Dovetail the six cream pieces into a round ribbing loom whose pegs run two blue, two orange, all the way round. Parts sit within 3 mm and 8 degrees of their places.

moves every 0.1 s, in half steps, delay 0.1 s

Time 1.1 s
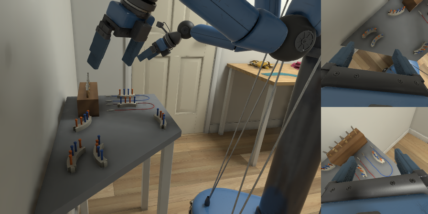C522 R483549516423560521533509594094e606516483 L473528379458588521557507582094e570508377

hold
L517502495498498500500
L542506489496496497500
L572512480493494495500
L598516472489492494500
L613518469489490494500
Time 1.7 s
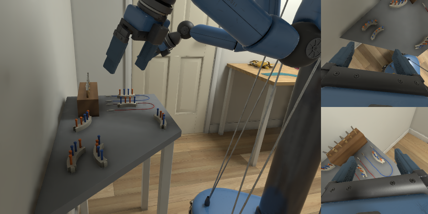C522 R483549516423560521533509594094e606516483 L487531375460590515554510584094e582513378

L617520469489490494500
L619520468487488494500
L619520468487488494500
L615520469487490494500
L611520468487490494500
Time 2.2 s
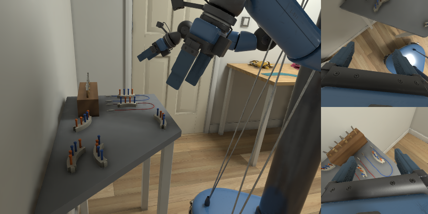C522 R483549516423560521533509594094e606516483 L520536367464593500546518587094e610518382

L594516473491490494500
L568512481492494497500
L539508488
L515502496498498498500
hold
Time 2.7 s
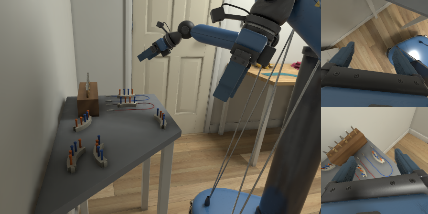C522 R483549516423560521533509594094e606516483 L536539363466594493542521588094e625516387

L498500500
hold
B502503500
B508511500
B515522499
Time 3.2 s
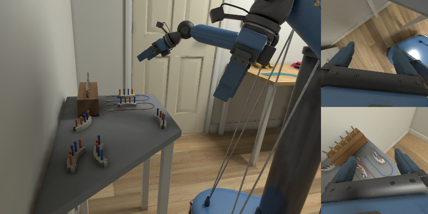C522 R483549515423560521533510594094e605516481 L535538361467594493541522588094e624516385

B522532499
B528540499
B533546499
B535550498
B535551498
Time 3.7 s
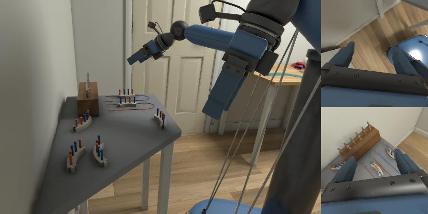C522 R472549489423560522533509594094e594516456 L523539335467594493542521588094e613516359

B534549499
B532545499
B527539499
B522531499
B515522499
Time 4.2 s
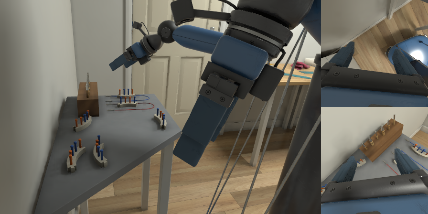C522 R461549462423560522534509594094e583516429 L512539309467594494542521588094e602516333

B508511499
hold
hold
hold
hold
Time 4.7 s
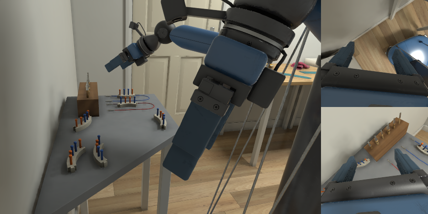C522 R460549461423560522534510594094e582516427 L511538307467594493542522588094e600516330

hold
hold
hold
hold
hold
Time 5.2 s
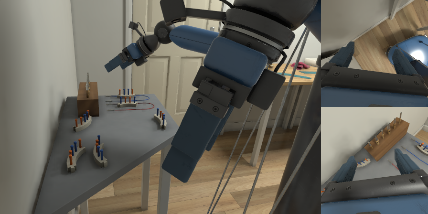C522 R460549460423560522534509594094e582516426 L510539306467594493542521588094e600516330

hold
R503506509485512495493
R506512515469526491480
R506518523456540486500
R509524530446552483469
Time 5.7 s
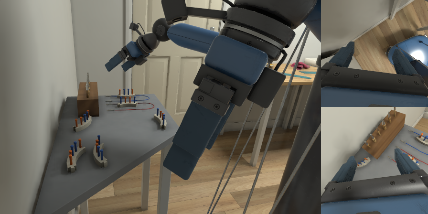C522 R461551464431569522551525582086e577517427 L511539306467594493542521588094e600516330

R510526534442560482500
R512526537444564482482
R512526535450568483500
R513526533454570484493
R512526535456574484500
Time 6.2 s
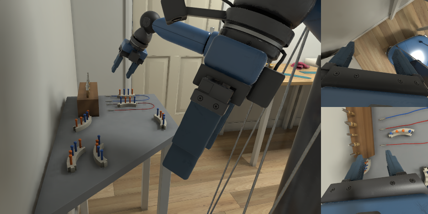C522 R464559473456588516589541518046e562518432 L511539307467594493542521588094e600516330

R512526535458576485495
R510528534462578485500
R510528536466580486497
R510528536467582488500
R510528534469582489500
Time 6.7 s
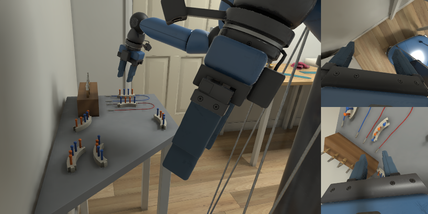C522 R467567483478597507577522439038e549516440 L511539307467594493542521588094e600516330

R508528534473580489500
R507526532477576490500
R506520523481560493500
R505512517489542494500
R503506509494522497500
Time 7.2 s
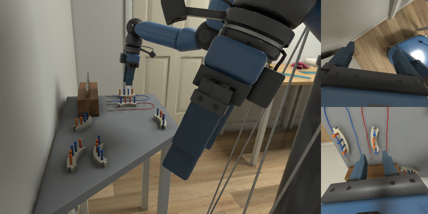C522 R469573490488599497527501404038e542513447 L511539307467594493542521588094e600516330

hold
R500500500500500500500
hold
L500500500
R500510500e500510498 L500510500e500510500
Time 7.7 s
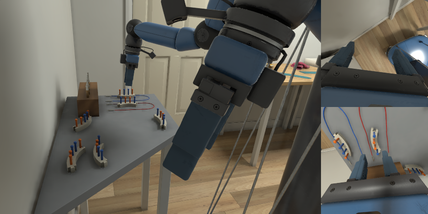C522 R469573491488599497524500403038e541513447 L511539306467594493542521588094e600516330

R500526500e500528498 L500526500e500526500
R500538498e500540500 L500538500e500540500
R500540500e500542500 L500540500e500542500
R500532500e500538500 L500534500e498538500
R500518500e500522500 L500518500e498522500
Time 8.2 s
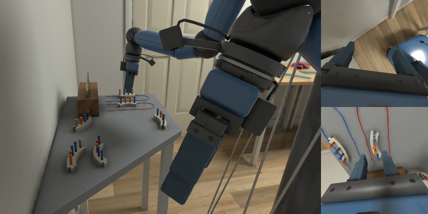C522 R469583491488599497524500403038e541523447 L511548306467594493543521588094e600526330

L500504500
hold
hold
hold
R500504500
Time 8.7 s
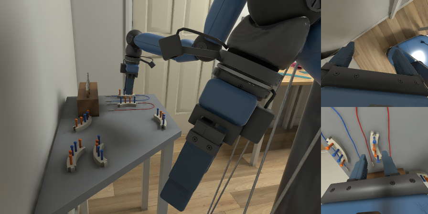C522 R469583491488599497524500403038e541523447 L511549307467594493542521588094e600526330

R500518500
R500536500
R500548498
R500552498
R500544498
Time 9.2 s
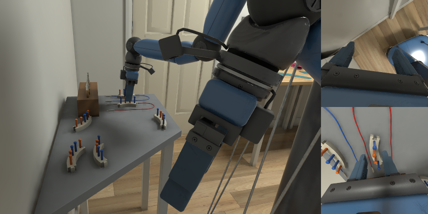C522 R469593490488599497524500403038e541523448 L511549307467594493542521588094e600526330

R500532500
R500516500
hold
R502498500500500498500
R502498500500500498462
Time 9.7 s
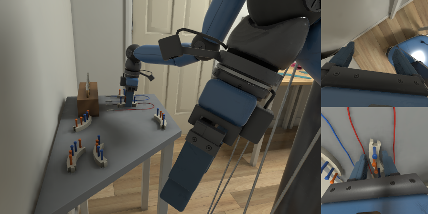C522 R469598490489599497524500403038e540523448 L511549307467594493542521588094e600526330

hold
hold
hold
hold
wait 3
R500476500
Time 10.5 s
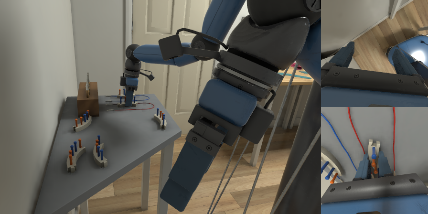C522 R469598490489599497524500403022e540523448 L511549306467594493542521588094e600526330

R500448498
R510426488504506503500
R523420470505514507500
R544444445507526509500
R562478423507536509500
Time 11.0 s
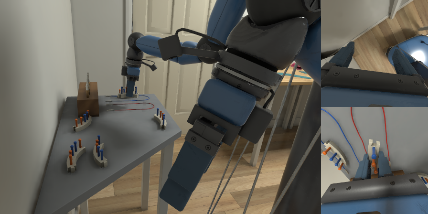C522 R472582486485599501516503401022e551526440 L510549307467594493542521588094e600526330

R571502415500540502500
R571516419491538492500
R552538444489532492500
R533556471493526495500
R520552487496522497500
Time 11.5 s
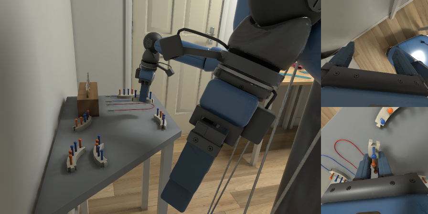C522 R489586467488599503483501401022e568528429 L511549306467594493542521588094e600526330

R515536494500518500500
R511518498500510500500
hold
hold
hold
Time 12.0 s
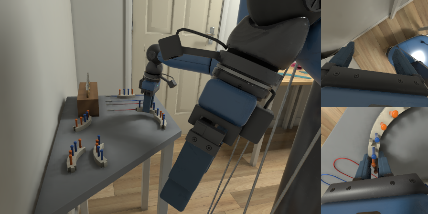C522 R492593466489599503472500404022e570527429 L511549306467594493542521588094e600526330

hold
hold
R500502500
R500504500500502502500
hold
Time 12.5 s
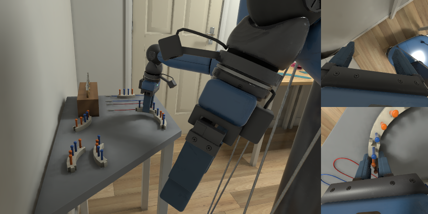C522 R492593466488599503472500404022e570527429 L511549306467594493542521588094e600526330

R500502500
R500504500
R500504500
hold
hold
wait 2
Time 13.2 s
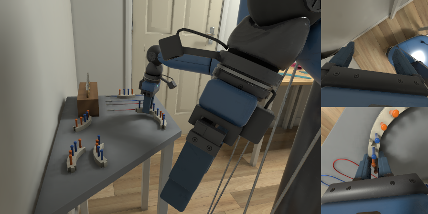C522 R492594466488599503472500404022e569527429 L511549306467594493542521588094e600526330

hold
R500510500
R500516500502502500500
R500520500
R500514500500500500516
R500508500
hold
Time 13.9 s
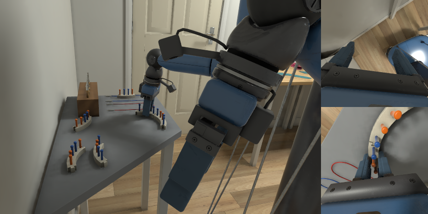C522 R492598466489599504471500404022e569527429 L510549307467594493542521588094e600526330

hold
R500494500
R500470500
R499446496500502502500
R486430477497510506500
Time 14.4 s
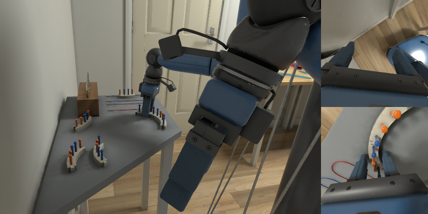C522 R492593466488599504471500404038e570527428 L510549307467594493542521588094e600526330

R468430452496520511500
R448456422491532517500
R436486402486542520500
R431498395484546520500
R429500393483546517500
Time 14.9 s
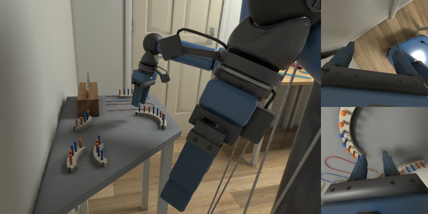C522 R480582447476597502446488416038e572527430 L511549306467594493542521588094e600526330

R431502391480544511500
R433502391479544503500
R435506394479544494500
R435508392478544486500
R435508392479546480500
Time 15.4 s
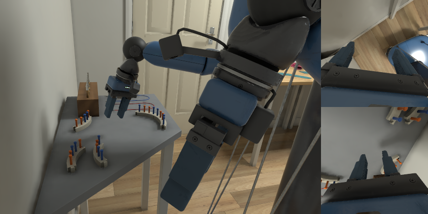C522 R462582418473596497417475449038e554527430 L511549307467594493542521588094e600526330

R439508392482546477500
R443508395485544471500
R446508399487540469500
R459504422490532476500
R472502449493522483500
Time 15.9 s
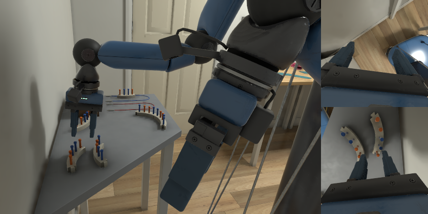C522 R446585389495599490401494490038e523517418 L510549306467594493542521588094e600526330

R486500475495512491500
hold
R502500500
R502500500500500500500
R500500500
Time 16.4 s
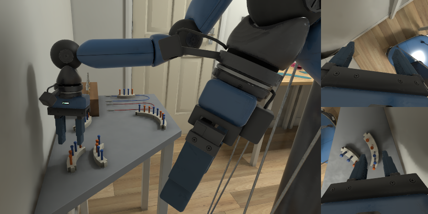C522 R444585384500599488400500498038e519514416 L511549307467594493542521588094e600526330

hold
hold
hold
R500530500
R502558500
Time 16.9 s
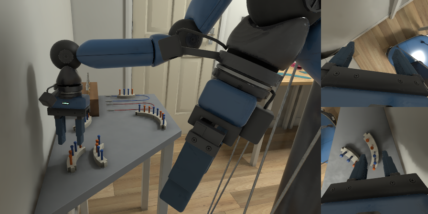C522 R444586384500599488400500498038e518513416 L510549306467594493542521588094e600526330

R502562500
R500550500
R500526500
hold
hold
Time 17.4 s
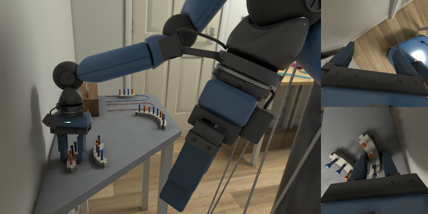C522 R444599384500599488400500498038e514511415 L510549306467594493542521588094e600526330

R502500500498500502462
R500500500
R500500500500500500500
hold
hold
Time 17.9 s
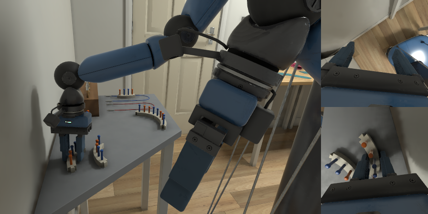C522 R444599384500599487400499498022e515511415 L511549307467594493542521588094e600526330

hold
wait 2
R500472500
R502444502500498500500
R512430510501484508500
R525428520501470516500
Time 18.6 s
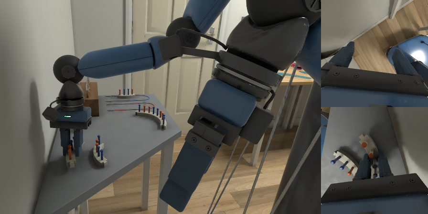C522 R444591384499599487400498496022e521515417 L510549306467594493542521588094e600526330

R543448534506450525500
R555476544510432534500
R564492552516422539500
R568494554520420538500
R570496555524420528500
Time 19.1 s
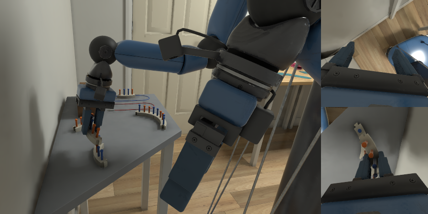C522 R458581395477597489423475441022e551527427 L511549306467594493543521588094e600526330

R574500555530418517500
R576502556532418503500
R578504556532418491500
R578506554530420481500
R578506552527422470500
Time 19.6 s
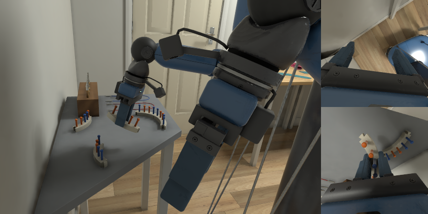C522 R479581411477597494490492401022e570527433 L511549306467594493542521588094e600526330

R577506550523424461500
R575508549517424458500
R562526541512436467500
R546548530506452479500
R529552519504468489500
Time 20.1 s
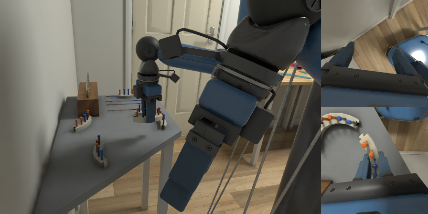C522 R497586423508600506554501416022e572527433 L510549306467594493542521588094e600526330

R516542513503478496500
R507526505500488500500
hold
hold
hold
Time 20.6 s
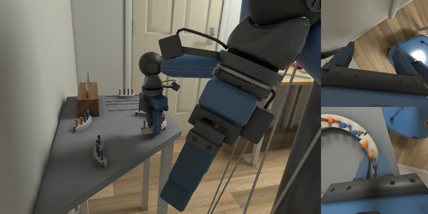C522 R501594426510599508565500424022e574527433 L511549306467594493542521588094e600526330

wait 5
R500500502500498500500
R501502504500494500500
R503502505
R502502502
R500502500
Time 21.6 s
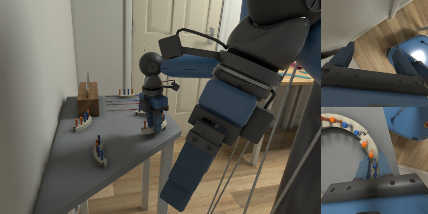C522 R501594427509599508567500426022e574527433 L511549306467594493542521588094e600526330

R500502500
R500502500
R500504500
hold
hold
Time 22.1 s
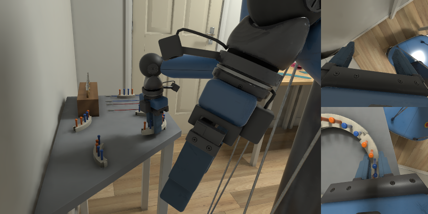C522 R501595427510599508567500426022e574527433 L511549306467594493542521588094e600526330

hold
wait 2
R500506500
R500514500500502500500
R500516500
R500512500500500500516
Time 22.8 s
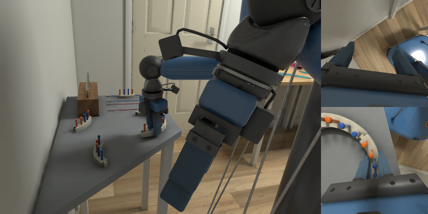C522 R501598427510599508566500425022e573527433 L511549306467594493542521588094e600526330

R500506500
hold
R500500500
hold
hold
R500494500
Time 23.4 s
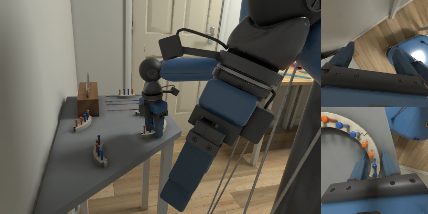C522 R501599427509599508566500425038e573527433 L511549306467594493542521588094e600526330

R500470500
R496444497500498500500
R477430480495482507500
R452432459489464516500
R425456439488444524500
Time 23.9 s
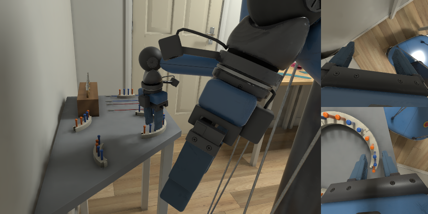C522 R497586423505600506573501432038e573527433 L511549307467594493542521588094e600526330

R406484423487428528500
R401500414488422520500
R403506414492422509500
R407508417495422495500
R416510423496426487500
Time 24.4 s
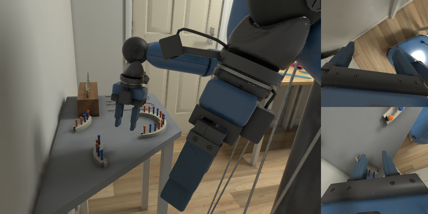C522 R472583402490599492599510493038e551527427 L511549307467594493542521588094e600526330

R435508438496442485500
R458506458496460487500
R481502481497480493500
hold
R502498500
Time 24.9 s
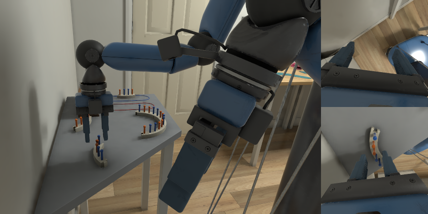C522 R460585389505599489594499533038e533522421 L510549306467594493543521588094e600526330

R500498500500500502500
hold
hold
hold
R500532502
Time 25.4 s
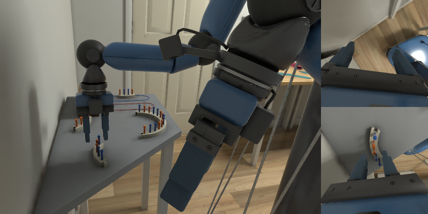C522 R460585389504599488594500533038e533522421 L510549306467594493542521588094e600526330

R500562502
R500564502
R500550500 L500500500
R502528500
hold
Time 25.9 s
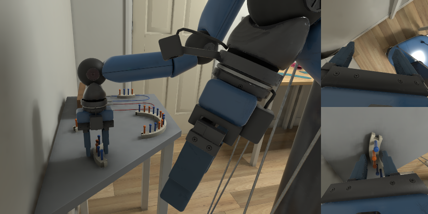C522 R460599390504599488594500533038e531521420 L510549306467594493542521588094e600526330

hold
R500498500500500500462
hold
hold
hold
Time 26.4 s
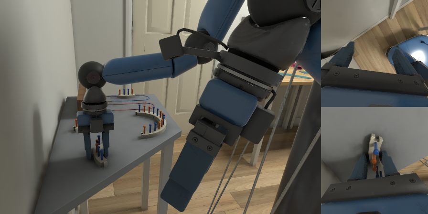C522 R460599389504599488594500533028e531521420 L511549306467594493542521588094e600526330

hold
hold
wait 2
R500470500
R501438506502502500500
R503426531503514507500
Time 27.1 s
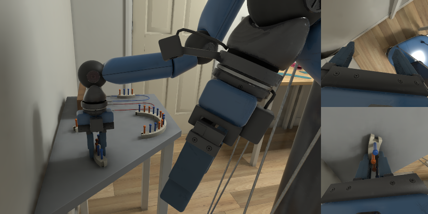C522 R459594390503599489595501533022e533521421 L510549306467594493542521588094e600526330

R504428562504528515500
R508452597504542525500
R510478621503552531500
R512492632500556526500
R512496632497556518500
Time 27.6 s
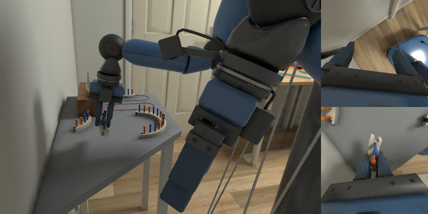C522 R461581413481598493598519498022e553527430 L511549307467594493543521588094e600526330

R516502631491554505500
R519504629487554492500
R522508630485554479500
R523514624485552471500
R522532595488544476500
